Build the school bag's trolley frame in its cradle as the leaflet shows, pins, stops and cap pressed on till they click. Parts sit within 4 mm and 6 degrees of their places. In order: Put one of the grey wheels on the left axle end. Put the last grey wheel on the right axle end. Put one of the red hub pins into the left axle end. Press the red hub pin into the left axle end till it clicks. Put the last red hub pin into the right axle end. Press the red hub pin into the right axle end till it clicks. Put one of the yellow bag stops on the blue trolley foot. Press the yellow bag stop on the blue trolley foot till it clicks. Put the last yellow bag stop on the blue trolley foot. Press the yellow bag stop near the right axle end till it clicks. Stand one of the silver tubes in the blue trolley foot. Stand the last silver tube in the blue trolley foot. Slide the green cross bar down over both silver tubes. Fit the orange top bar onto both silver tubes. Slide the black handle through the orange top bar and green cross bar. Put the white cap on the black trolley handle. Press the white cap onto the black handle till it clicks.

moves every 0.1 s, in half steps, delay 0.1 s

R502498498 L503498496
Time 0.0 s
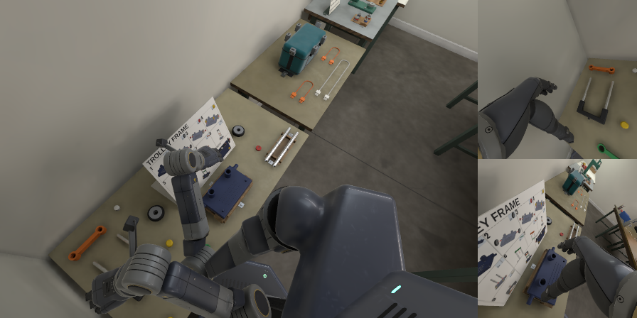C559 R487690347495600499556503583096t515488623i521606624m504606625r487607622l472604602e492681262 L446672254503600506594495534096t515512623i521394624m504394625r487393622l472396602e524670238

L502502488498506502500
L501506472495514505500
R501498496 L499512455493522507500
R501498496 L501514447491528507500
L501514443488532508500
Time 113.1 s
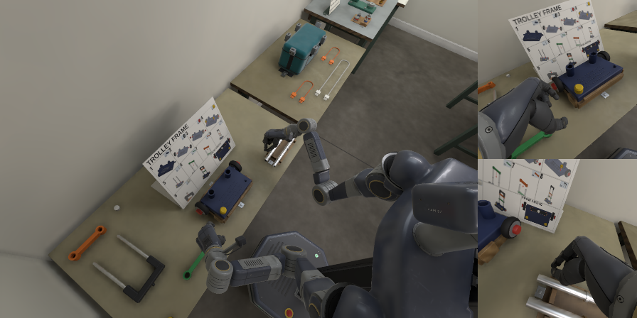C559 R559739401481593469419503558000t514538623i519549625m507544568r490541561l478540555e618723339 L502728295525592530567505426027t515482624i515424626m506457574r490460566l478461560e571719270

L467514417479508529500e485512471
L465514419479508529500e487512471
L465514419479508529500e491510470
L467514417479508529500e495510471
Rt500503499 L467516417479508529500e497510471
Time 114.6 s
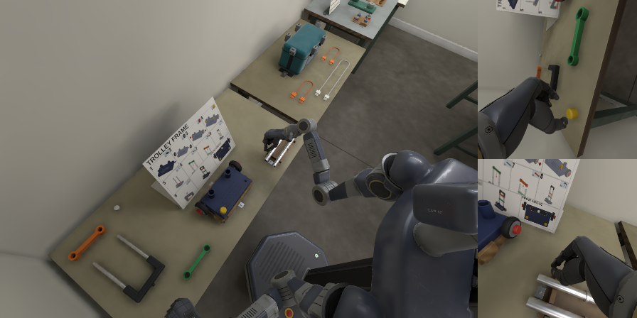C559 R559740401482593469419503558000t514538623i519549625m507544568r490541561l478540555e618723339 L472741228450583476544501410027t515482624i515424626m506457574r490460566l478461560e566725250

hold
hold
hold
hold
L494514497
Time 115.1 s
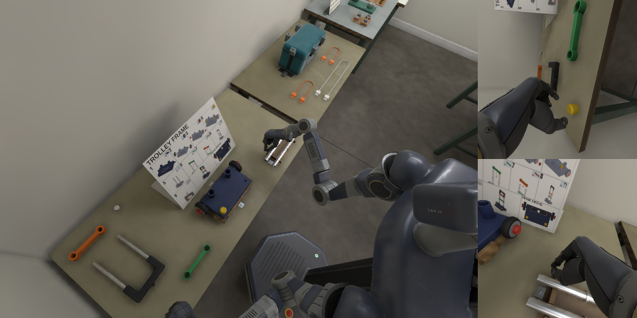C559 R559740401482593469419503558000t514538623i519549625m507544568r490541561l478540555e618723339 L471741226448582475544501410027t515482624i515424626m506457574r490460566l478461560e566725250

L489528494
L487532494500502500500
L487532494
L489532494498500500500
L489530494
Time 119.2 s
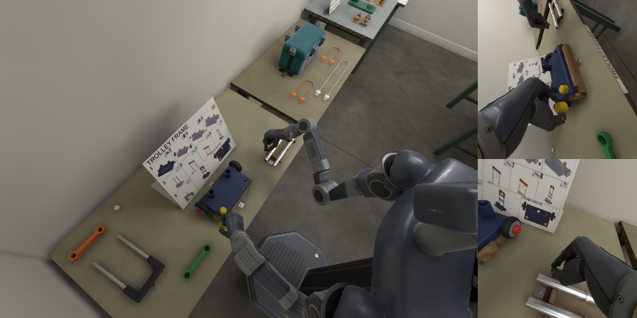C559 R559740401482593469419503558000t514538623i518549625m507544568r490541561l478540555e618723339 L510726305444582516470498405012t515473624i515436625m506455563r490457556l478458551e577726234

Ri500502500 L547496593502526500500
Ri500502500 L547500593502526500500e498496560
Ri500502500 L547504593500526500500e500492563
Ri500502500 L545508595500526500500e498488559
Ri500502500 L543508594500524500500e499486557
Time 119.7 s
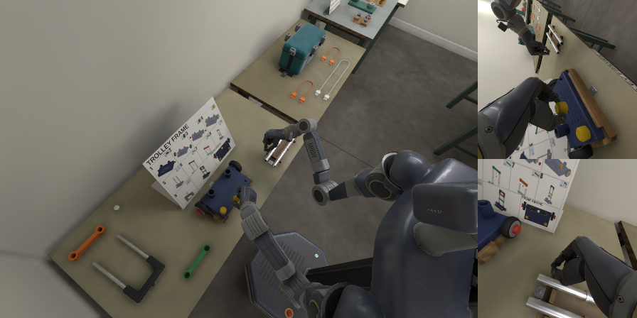C559 R559740401482593469419503558000t514538623i518549625m507544568r490541561l478540555e618723339 L523726333450582529448498415012t515473624i515436625m506455563r490457556l478458551e575725250

Ri500502500 L543510592502524500500e498484559
Ri500502500 L542512588502524500500t500483495
Ri500502500 L531520566500518500500
Ri500502500 L520526538500512500500
Ri500502500 L508518515
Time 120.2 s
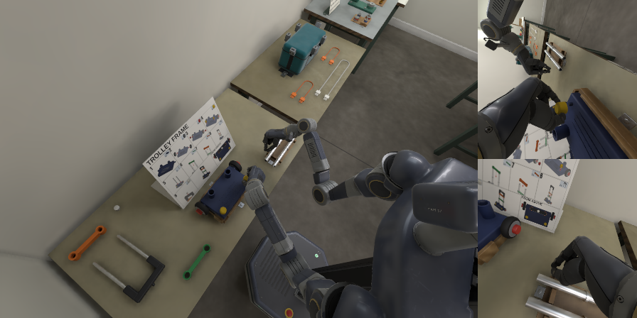C559 R559740401481593469419503558000t514538623i519549625m507544568r490541561l478540555e618723339 L534731356456582537432497427012t514473624i515436625m506455563r490457556l478458551e574721264

Ri500502500
Ri500502500 L501498496502500498500
Ri500502500
Ri500502500
Ri500502500
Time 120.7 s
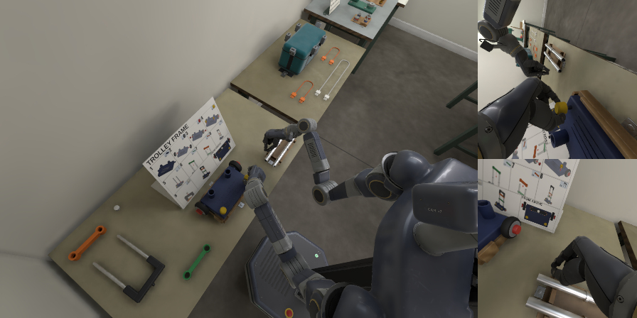C559 R559740401481593469419503558000t514538623i519549625m507544568r490541561l478540555e618723339 L534732357457582539431498428012t514473624i515436625m506455563r490457556l478458551e574721264

Ri500502500
Ri500502500
Ri500502500 L498498498
Ri500502500 Lt503484496i503515496
Ri500502500
Ri500502500
Ri500502500
Ri500502500 L500502498
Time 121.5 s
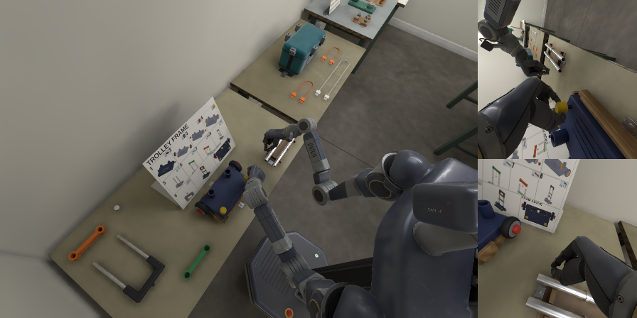C559 R559740401481593469419503558000t514538623i519549625m507544568r490541561l478540555e618723339 L534732357457582539431498428012t515472624i516435626m506455563r490457556l478458551e574721264

Ri500502500 L498506498502500498500
Ri500502500 L498512498503500496500
Ri500502500 L500516498
Ri500502500 L500516498
Ri500502500 L500514498
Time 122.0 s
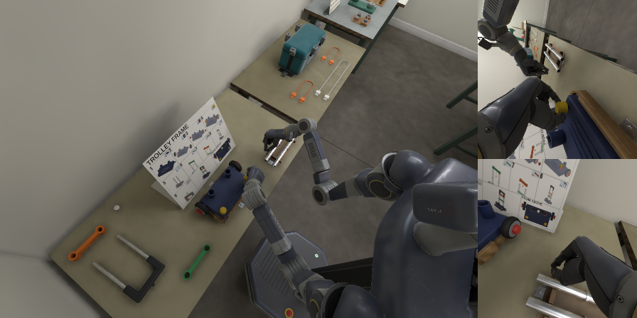C559 R559740401481593469419503558000t514538623i519549625m507544568r490541561l478540555e618723339 L534735357459582540431500428012t515472624i516435626m506455563r490457556l478458551e574722263

Ri500502500 L500510498
Ri500502500
Ri500502500
Ri500502500
Ri500502500
Ri500502500 Lt501492498i500508498
Ri500502500 Lt501500500i500501500
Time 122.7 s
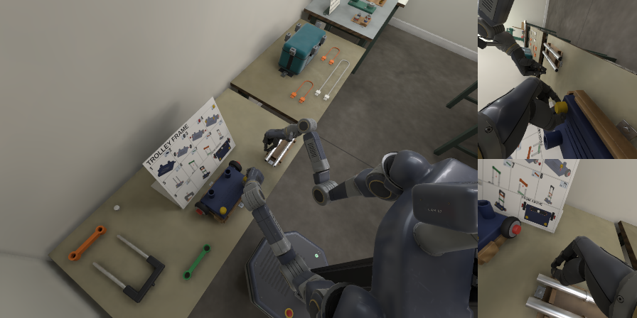C559 R559740401481593469419503558000t514538623i519549625m507544568r490541561l478540555e618723339 L534737357459582540431500428012t515472624i516435626m506455563r490457556l478458551e574722262

Ri500502500 Lt500502500i500498500
Ri500502500 Lt500503500i501497500
Ri500502500 Lt500503500i500496500
Ri500502500 Lt500506500i500493500m500501503r500501502l500501501
Lt500504500m500501507r501503503l501502505
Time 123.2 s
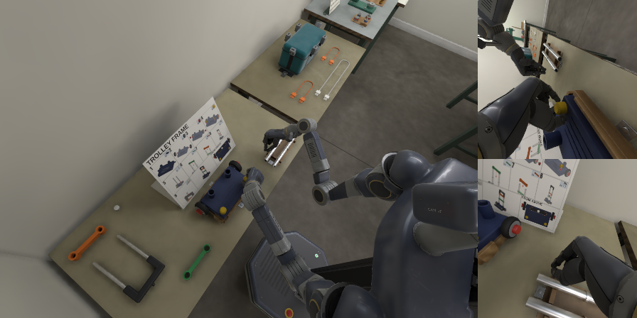C559 R559740401481593469419503558000t514538623i519549625m507544568r490541561l478540555e618723339 L534737357459582540431500428018t514476624i516431626m506455563r490457556l478458551e574722262

Li499496500m500502507r500502506l500501503
Lt501501500m500501507r500501504l501502505
Lm500500505l500501504
L500490498r500499504l501501504
L501476496m500499502
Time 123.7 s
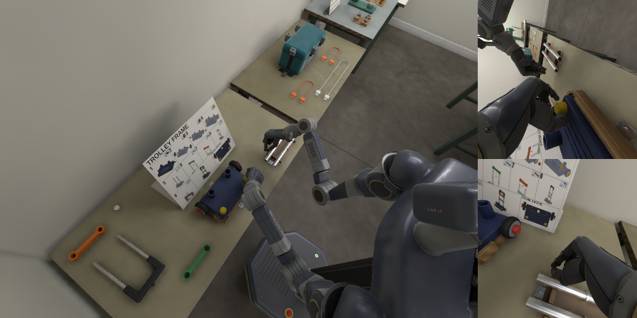C559 R559740401481593469419503558000t514538623i519549625m507544568r490541561l478540555e618723339 L534737357459582540431500428023t515480624i515426626m506457573r490460562l478461557e574722262

L497470493r500500502
L493474491r500500502l500500501
L488482486
L482490477r500501501
L480498474
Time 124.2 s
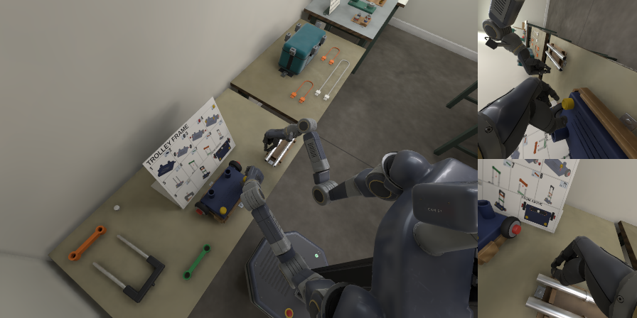C559 R559740401481593469419503558000t514538623i519549625m507544568r490541561l478540555e618723339 L532731355459582540431500428024t515480624i515426626m506456574r490459566l478461560e573721264

Rt501504499 L485502481
L492508488
Ri500501500 L495516493498500500500
L497520495496500501500
Ri499501500 L497522495494500501500
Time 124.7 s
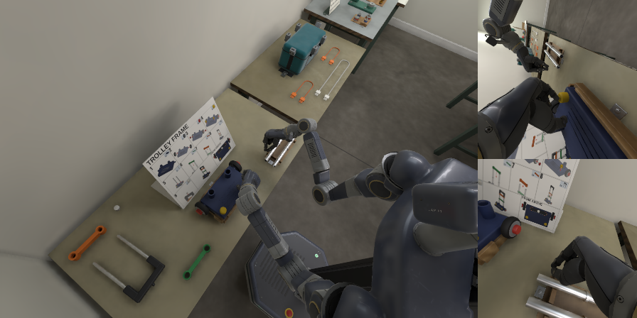C559 R559739401481593469419503558000t514538623i519549625m507544568r490541561l478540555e618723339 L529733352459582540431500428024t515480624i514426625m506456574r490460566l478461560e572722262

L497530495490500500500i501500500
L495538495488500500500e505498507
Rt501503499i500502500 L493548493486500502500i502501500
Ri500502500 L493554491482500501500
Ri500502500 L491558492482500501500i502501501
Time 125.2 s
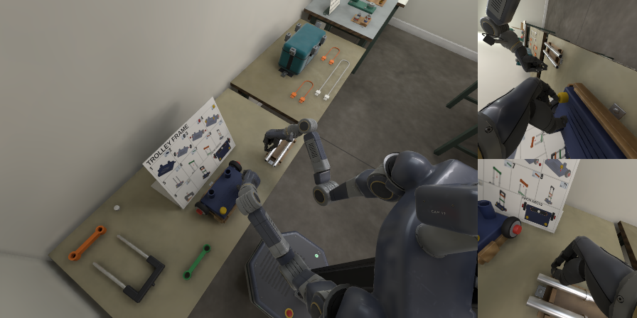C559 R559739401481593470419503558000t514538623i518549625m507544568r490541561l478540555e618723339 L529733352459582539430499428024t515480624i514426624m506456574r490460566l478461560e573721263

Ri500502500
Ri500502500 L493548491486500502500i503501502
Ri500502500 L495534493491500503500
Ri500502500 L499518496496498501500i503502502
Ri500502500 L500504498498498502500
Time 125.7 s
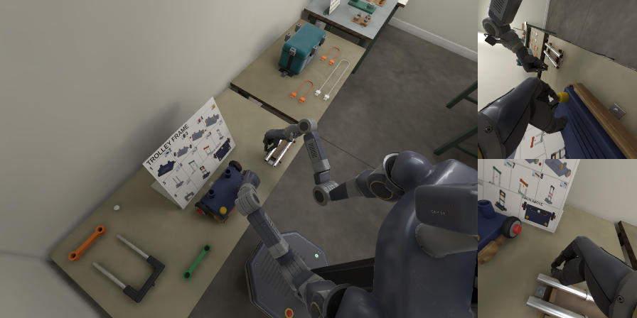C559 R559740401481593469419503558000t514538623i518549625m507544568r490541561l478540555e618723339 L529733351460582540430501428024t515480624i514425625m506456574r490460566l478461560e573722263

Ri500502500 L500488500500500502500i504502502
Ri500502500 L502468498
Ri500502500 L502462498i500501500
Ri500502500 L502478498i498500499
Ri500502500
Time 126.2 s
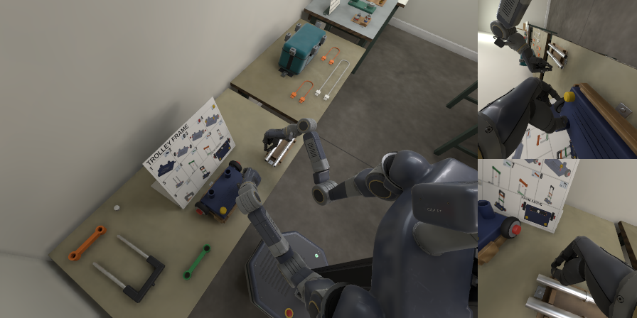C559 R559740401481593469419503558000t514538623i518549625m507544568r490541561l478540555e618723339 L529728352459582540430501428023t515480624i517428627m506456574r490460566l478461560e572721265

Ri500502500
Ri500502500 Li499499499
Rt500501500i500505501
Rt500493501i499518504m499499511
Rt499472503i501539503m498507534r500500502l501500501
Rt500458502i504548500m499542554l501500502
Rt501456498i506540496m500557545r500501503l501499504
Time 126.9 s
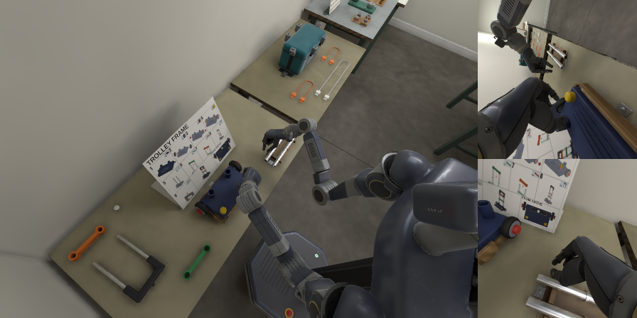C559 R559740401481593469419503558008t514530625i518565629m506542581r490541561l478540555e618723339 L529727352459582540430500428023t515480624i515426625m506456574r490460566l478461560e572721265

Rm500549523r500500502l500499504
Rt501486496i503514496m502524503r500500502l500500502
Rm501513499l500500501
Rm501509499r500499501
Rt501500500i500503499r500499501
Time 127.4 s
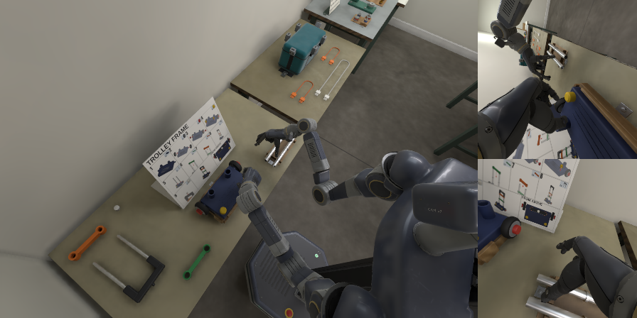C559 R559740401481593469419503558096t515487622i524604625m506600626r490541565l479539559e618723339 L529727352459582540430500428023t515480624i515426625m506456574r490460566l478461560e572721265

Rt500501500
Rr500500501
hold
Rt500501500i500499500
hold
Rt501501501
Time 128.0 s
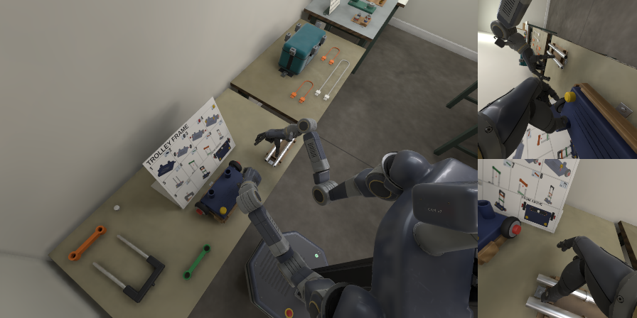C559 R559740401481593469419503558096t515487622i524606624m506606625r490541566l479539559e618723339 L529727352459582540430500428023t515480624i515426625m506456574r490460566l478461560e572721265

Rt500500501
hold
R504498499502500500500t500510501i500492501m500495500 L501496494500498500500
R528496505510500500500t500513501i500484501m500487500 L495486479503490494500
R553494511518500499500t500514501i500485501m500487500 L490478462506482487500
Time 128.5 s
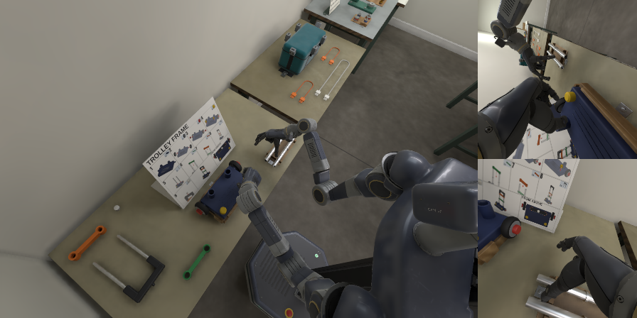C559 R559740401481593470419503558096t515489623i524604624m506606625r490541566l479539559e618723339 L529727351459582540431500428023t515480624i515426625m506456574r490460566l478461560e572721265

R572494516525500498500i500487500m500487500 L481482454509476481500
R582492518529500499500t500506500i500487500m500488500 L473492455510472479500
R584492518529500499500t500501499i500488500m500488500 L469498456510470477500
R582494518527500498500t500501498i500488500m500488500 L467498456510470477500
R570496516524500500500t500509499i500495500m500488500 L467496456510472477500
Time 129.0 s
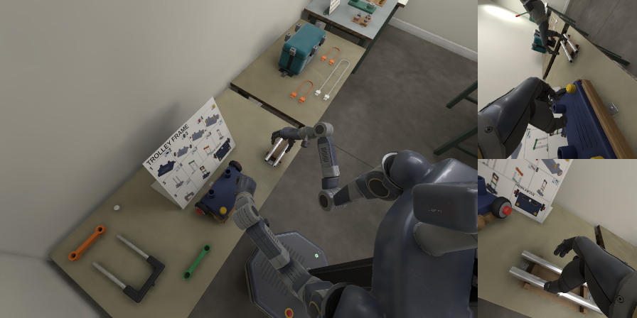C559 R579738407482598492419490558062t515505625i524580625m506585625r490541566l479539559e625726332 L523724341465586537451517415023t515480624i515426625m506456574r490460566l478461560e573724258

R555496511518500499500t500510500i500495500m500494500 L469496456510472477500e507504481
R532496505510500500500t500511500m500495500 L469498456510470479500
Ri499500500m501500500 L469498456508470479500
Rt501512499i499494499m500493499r500500499l500500499 L467498456510470477500
Rt500502500i500499500m500498500r500499500l501500500 L467500458510472477500
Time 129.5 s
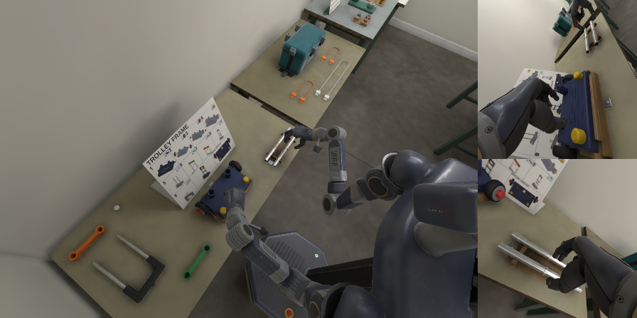C559 R591737411482598506419482556042t515516625i524573625m506574625r490541566l479539559e628726328 L514723329473589536481532407023t515480624i515426625m506456574r490460566l478461560e575725251

Rt500503500i500499500 L469500456510472479500
Rt501518496i499492499m500492498r500500499l500500499 L469500456510470479500
Rt500502500i500501500m500501500r500501500l500500501 L469502456510472477500
L469502456510472477500
Rt499491502r500500501l500500501 L469504456510470479500
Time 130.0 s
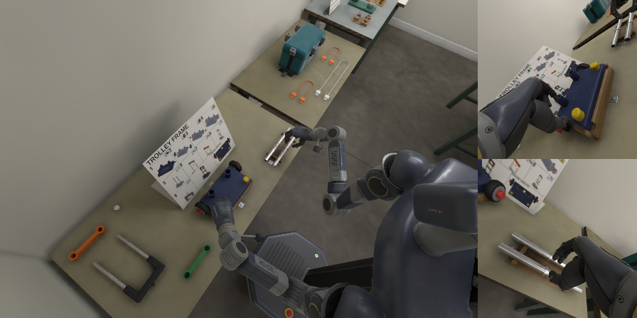C559 R591738411482598506419482556021t516531623i523566625m506567624r490540565l479539559e628726328 L506724317482590539515542410023t515480624i515426625m506456574r490460566l478461560e575726244

Rm500502501 L471504457508470479500
L471504457508472477500
L469506456510472477500
L469508456510470479500
L469506456510470479500
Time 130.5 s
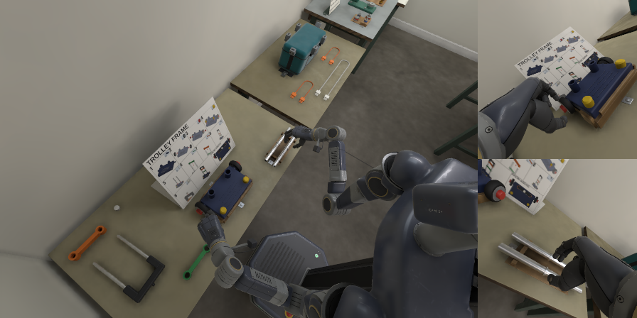C559 R590738411483598506419482556035t515522625i523571625m506572625r490540566l478539560e628726328 L497725306490590543548542423023t515480624i515426625m506456574r490460566l478461560e576726240

L469506454510472479500
L471508457510472477500
L471510457510470477500
L471510457510470479500
L471510457508472479500
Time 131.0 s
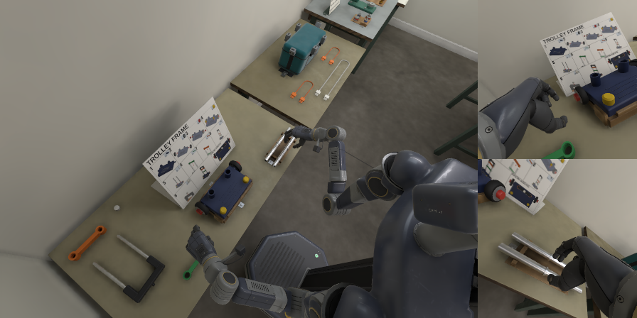C559 R590738411483598506419482556035t515522625i523571625m506572625r490540566l478539560e628726328 L489727294496587550575535444023t515480624i515426625m506456574r490460566l478461560e577726238

L471510457508472477500
L471510457510470477500e490498533
L471510457510470479500e488498536
L470510459510472479500e483496538
L469512454508472479500
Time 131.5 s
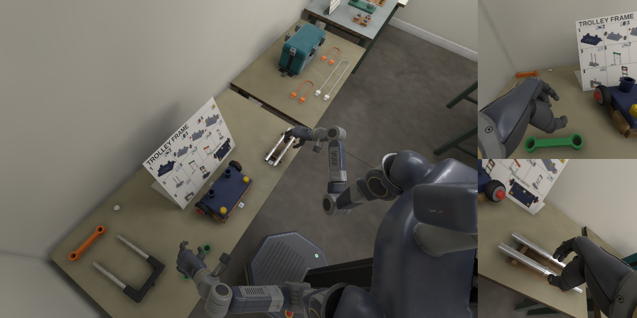C559 R590738410483598506419482556035t515522625i523571625m506572625r490540566l478539560e628726328 L480730283499582557593521470023t515480624i515426625m506456574r490460566l478461560e575726245

L471512457508472477500
L472510459510472479500
L477508466507476483500
L486506475504484488500
L494502487503492494500
